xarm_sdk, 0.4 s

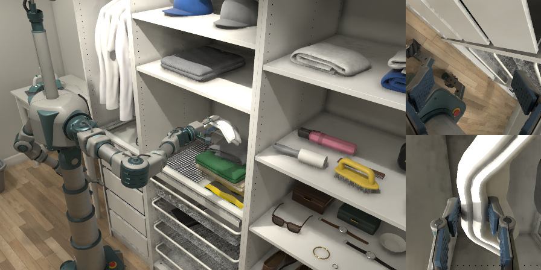R 545 -419 1338, 100 2 2, 2 0 -100, 36. L 211 297 680, 63 -27 -73, 56 -50 66, 96. Base. Camera -421 -1555 2133, 54 68 -50, 79 -62 0
right.set_servo_cartesian([544.7, -419.3, 1338.3, -89.0, -0.2, -88.7])
right.set_gripper_position(323)
left.set_servo_cartesian([210.8, 297.4, 680.1, 138.0, -9.5, 56.6])
left.set_gripper_position(850)
base.move(0.0, 0.0, 0.0)

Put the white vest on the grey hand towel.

right.set_servo_cartesian([610.2, -379.5, 1272.4, -87.1, 0.1, -83.5])
right.set_gripper_position(0)
left.set_servo_cartesian([210.6, 297.4, 680.2, 137.8, -9.5, 56.6])
